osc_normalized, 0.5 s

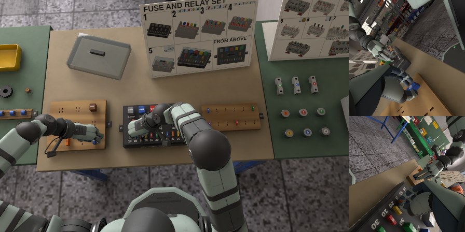R 406 53 917, 1 0 -100, -10 100 -1, 0, tips 13 33 104, 19 45 105, 1 44 104, -8 36 47. L 400 227 905, -1 -4 -100, -1 100 -4, 18, tips 13 -24 105, 20 -54 105, 5 -55 105, -8 -34 56. Base. Camera 159 -68 1897, 31 -1 -95, -4 -100 -1

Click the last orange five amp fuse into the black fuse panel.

[0.007, 0.018, 0.050, 0.000, 0.000, 0.000, 1.00, -0.024, -0.130, 0.058, 0.012, 0.051, 0.024, -0.018, 0.055, 0.031, 0.000, 0.000, 0.000, 0.008, 0.000, -0.001, 0.000, 0.000, 0.000, 0.61, -0.001, -0.018, 0.000, 0.000, 0.007, 0.000, 0.000, 0.000, 0.000, 0.000, 0.000, 0.000, 0.000, 0.000, 0.000]
